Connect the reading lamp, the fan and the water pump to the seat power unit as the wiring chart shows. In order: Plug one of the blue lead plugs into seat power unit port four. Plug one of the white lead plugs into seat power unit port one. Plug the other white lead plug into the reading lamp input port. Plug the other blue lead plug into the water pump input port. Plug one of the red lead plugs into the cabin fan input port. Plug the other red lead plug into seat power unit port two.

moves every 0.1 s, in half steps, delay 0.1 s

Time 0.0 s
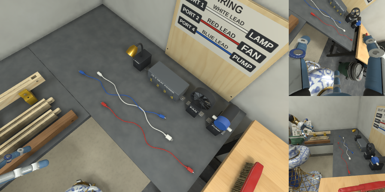C564 R428636258570561538563473427142t500418647i571541647m429541647e422560173

hold
B503500500
B512500500
B523500500
B532500499
B539500499
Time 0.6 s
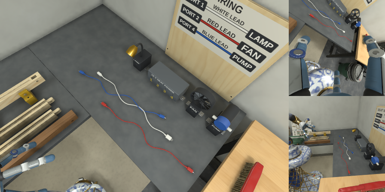C564 R434636264570561538563473427142t500418647i571541647m429541647e428560179

B542500499
B542500500
B537500500
B529500499
B519500499
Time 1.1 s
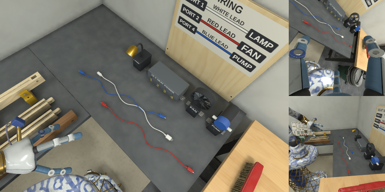C564 R449636278570561538563473427142t500418647i571541647m429541647e442560193

hold
hold
hold
hold
hold
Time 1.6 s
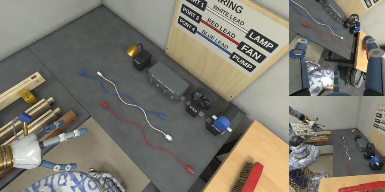C564 R450636279570561538563473427142t500418647i571541647m429541647e443560194

R501498502
R509496511504500498500
R521490525508500493500
R531484540514498488500
R542478552517496486500
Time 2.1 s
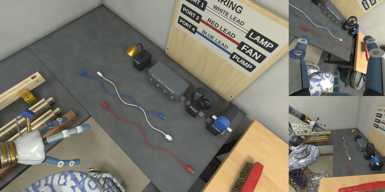C564 R454634284572556541562474426142t500418647i571541647m429541647e442559196

R553476562520496482500
R560472572522492478500
R566472578521488477500e475494534
R569478576519484476500e477496538
R572486572512480477500e485496543
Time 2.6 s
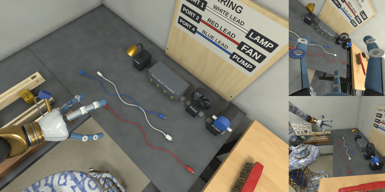C564 R470627302577535554563476426142t500418647i571541647m429541647e437558205

R573498569507476480500e492496548
R572514561502474483500e500498550
R567532547495474487500e507500551
R564548533488474491500
R563562518482474496500
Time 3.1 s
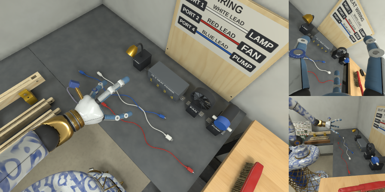C564 R488632317568526568573466441142t500418647i571541647m429541647e437557218

R561574503478476501500
R555580488475480505500
R548580476473482508500
R541578466474486510500
R533570461475490509500e532506517
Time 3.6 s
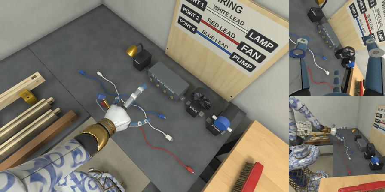C564 R501653314555544571583459462142t500418647i571541647m429541647e444559228

R526558465479492507500
R522544470483496507500
R511532478489496506500
R505516488495498503500
hold
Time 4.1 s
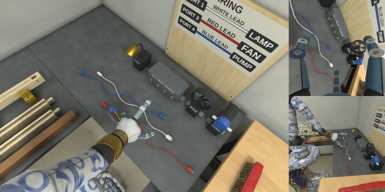C564 R505664307549556567586459471142t500418647i571541647m429541647e449560230

hold
hold
R500500500500502500500t500504500i496498500m504498500
R502502504500506500500t500510500i491495500m509495500
R503510510500514500500t500512500i490494500m510494500
R505516513498522501500t500510500i491495500m509495500
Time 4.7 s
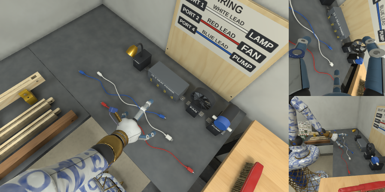C564 R506664307551556565586459469133t500425647i564537647m436537647e449560232

R506522519498532501500t500507500i491495500m509495500
R507526521500538500500t500505500i491495500m509495500
R506530524500540500500t500505500i491495500m509494500
R506530524500540500500t500506500i491495500m509494500
R506530524498540501500t500507500i491494500m510494500
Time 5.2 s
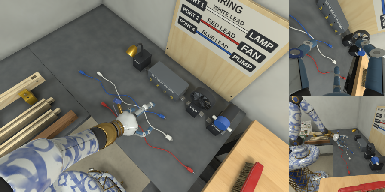C564 R508670312568556547573459445104t500437647i551530647m449529647e450565247

R506528524498542501500t500508500i491494500m510495500
R506528524500542500500t500508500i490494500m510495500
R508530523500540500500t500508500i490494500m510494500
R508530523500540500500t500508500i489494500m510494500
R509528525501540502500t500508500i489494500m511494500
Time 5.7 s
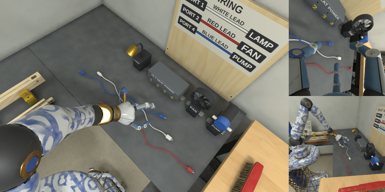C564 R511678318580557520548459423074t500449647i537521647m464521647e449575264

R509528525501540502500t500511500i489494500m511494500
R509530525498540501500t500512500i489494500m511494500
R509530525498540501500t500513500i495497500m505497500
R509528525500540500500t500513499i494497499m505497499
R511528524500538500500t500513499
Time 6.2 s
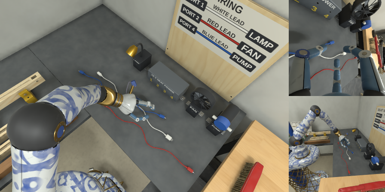C564 R513685323581557490518459411042t500466647i523513647m477513647e452590279

R511530524500538500500t500507497i488493495m512493495
R512532518500532500500t500501500i499499500m502499500
R511532512500524500500t500501500i501500500
R512530505500514500500t500511497i490494495m510494495
R512526500502506499500t500500501i502501501m498501501
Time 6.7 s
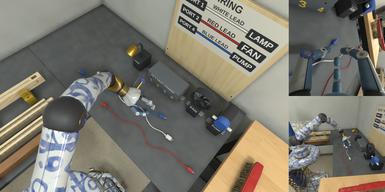C564 R516693328575558467492459409028t500475646i518510646m482511646e456606288

R508516498502502499500t500501500i498499500m502499499
R504506498t500497502i507504503m493504503
hold
R500502500
Ri502501501m498501501
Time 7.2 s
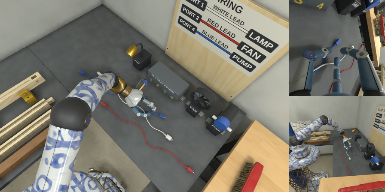C564 R517697327574557466490459409027t500478646i518510646m482511646e457608288

R500500500
hold
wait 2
R506500499
R516502496500502500500
R534504491
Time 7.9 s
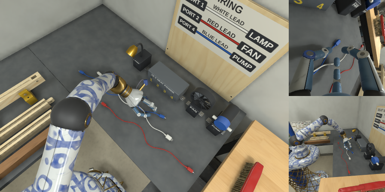C564 R519697327574557466490459409029t500478646i520511647m481511647e458608288

R548508487500504500500
R548512487
R540514489500502500500
R527516492
R517518493
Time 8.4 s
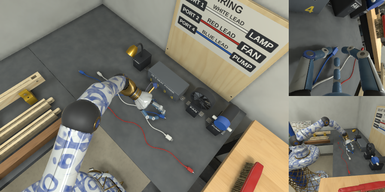C564 R529700324573557464487459410029t500478646i520511647m481511647e463612288

R509512495
R505506497
hold
Rt500499501
hold
Rt500498501
hold
Rt500497501m499499500
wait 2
R500504496t500504501i496498500m504497500
R499506494
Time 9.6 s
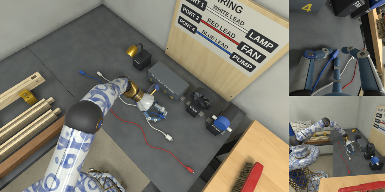C564 R530702324574557464488459409028t500478646i520511647m481511646e464612288

Rt500505500i495497500
R499506498t500505500i495497500m504497500
Rt500503500i495497500m504497500
R499506498t500510495i487493492m513492493
Rt500519488i477487482m524484482
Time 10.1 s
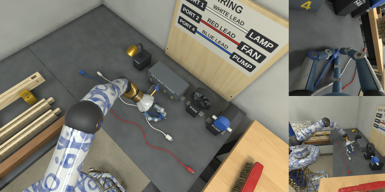C564 R530702323574557464488459409014t500486647i512507647m487509647e464613288

R501502497t500519488i479488483m524484481
R500494500t500515491i488493491m519483484
R500490500i489494493
R500490500t500513493i493496496m517484487
Rt500510495i497498499m513486490
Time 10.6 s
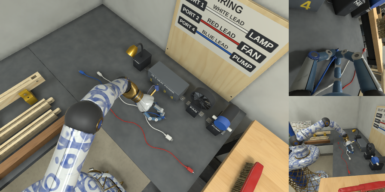C564 R530702323574557464488459410004t500488645i503502640m489509645e464612288

Ri497499499
hold
Rt500513493i494498497m515484488
R500496500t500519488i488494491m522481481
R500488500i487494491m522480480
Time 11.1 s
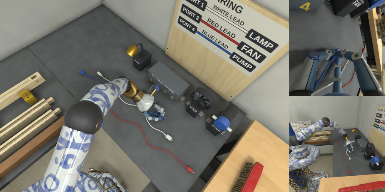C564 R530701323574557464488459410004t500487645i503502640m489509645e464612288

R500468500500494500500t500519488i488494491
R500448500500486500500t500519488m523479480
R499446503501472497500
R499456507502460495500
R500470509501452493500
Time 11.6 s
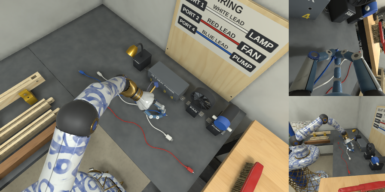C564 R530692324579557475500460409004t500488645i503502640m489509645e461599282

R500480512501448493500m522478479
R501490511501446493500
R501496511503446494500t500522485i485492488m525476475
R501500511503446494500t500525483i482491486m529475471
R502502512502448495500t500528480i480489483m531474467
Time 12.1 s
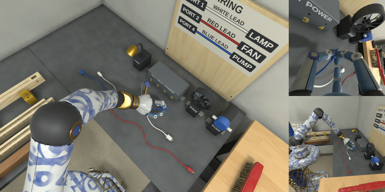C564 R531688328584551515540459418003t500488645i502501640m489508645e457589276

R504508511502448495500
R506514511502446495500i481490483m532474466
R508518514502450495500i481490484
R511520519502456495500
R518520524503468496500
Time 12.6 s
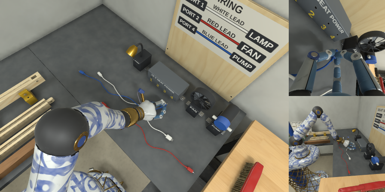C564 R531691332572548551569456443002t500488645i501501639m489508645e466588272

R522518524504480498500i482491485
R521510518504488498500
R513504511t499529479i483491485
R506500506t499527481i485492488m530474468
R504500503t499522486i492496494m524476476
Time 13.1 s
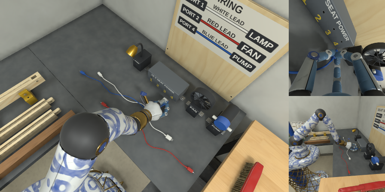C564 R535695337565546561576456452002t500488645i501501639m489508645e472592272

Rt499521487i493497496m523477478
Rt499521487m523477477
Rt499521486i493497496
R500500500
hold
Rt499522486i494498496m523476476
hold
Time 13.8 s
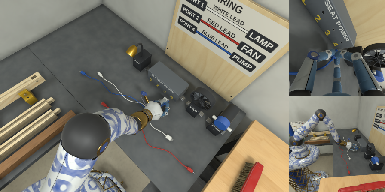C564 R535695337565546561576456452003t500487645i502501640m488508645e473592272

hold
Rt499522486i495498498
hold
R501498502
R504496507
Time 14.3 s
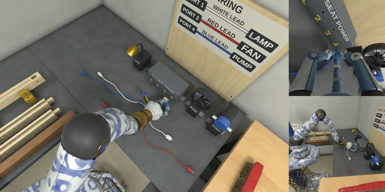C564 R535695337565546561576456452003t500487645i502501640m488507645e473592272

R509494511t499523486m523475476
R510494515502500499500t499523486i496499498
R511494517t499523485
R510494515502500499500
R509496513
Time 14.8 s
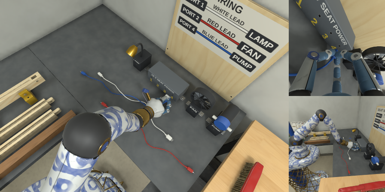C564 R538693341565545561576456452003t500487645i502501640m488507645e473593273

R510500510502500499500
R511502508t499523485i497499499m524475475
R510504506t499523485
R510502506t499523485
R509500509t499525483i495498497m525474473
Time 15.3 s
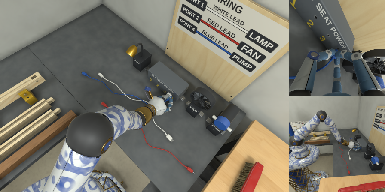C564 R540694343565544562576456451003t500487645i502502640m488507645e474595274

R510502510t499528481i492496495m528473469
R513502511t499530478i489494492m531472465
R514502513t499531476i487493490m532472462
R515502515t499529479i488493491m531472464
Rt498528480i488493492m531472466
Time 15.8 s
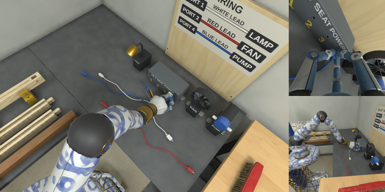C564 R542694344565544561575456451003t500488644i502502640m488507645e475596274

Rt500527481i478487479m534480470
R505504504
R504504503
Ri479486478m531477469
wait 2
R502502499
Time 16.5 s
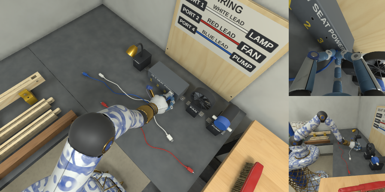C564 R542694344565544562575456451002t500488644i501502639m490509644e475596274

R499502498
Rm530476470
R499502498
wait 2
Rt500515492i488493490m517486488
Rt500499500i499500500m501500500
R502502499i501500500m499500500
Rt500499500i501501500m499500500
Rt500499499i502501500m499500499
R500500500t500498499i503502500m498501499
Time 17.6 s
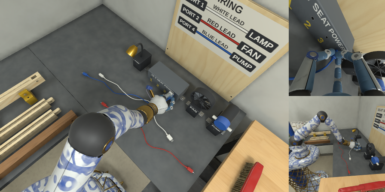C564 R542694344565544562575456451007t500485645i503503640m489511645e475596274

Rt500491501i513507504m491503501
Rt500489501i515508505m490502501
Rt500492502i513507505m493501502
Rt500497501i509504503m496500501
R499500498t500500501i505502502
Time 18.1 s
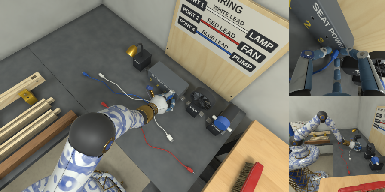C564 R542694344565544561575456451031t500474646i517511645m479513646e475596274

R495498496i505502502
R486492487
R475484475
R467478466500504500500
R466474459498512501500
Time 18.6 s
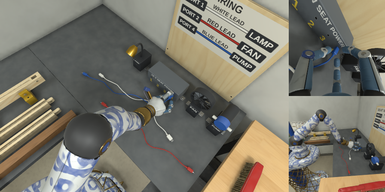C564 R537691339566544561575456451034t500475647i522512647m479513646e472591272

R472476461499526503500
R482482467500540504500
R491490471500550504500
R492492473498556505500
R492492473498558505500
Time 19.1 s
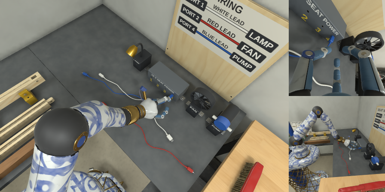C564 R533687330581546536555459428034t500475647i522512647m479513646e459587274

R492494473499558507500
R493498472499556507500
R492500473498556505500
R494502473498556505500
R494502473499556507500
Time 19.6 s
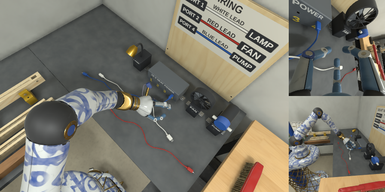C564 R531686322586551494517461409034t500475647i522512647m479513646e455591279

R496504472499556507500
R494508473499556507500
R497514474499556507500
R499516473499556507500
R498518471498556505500
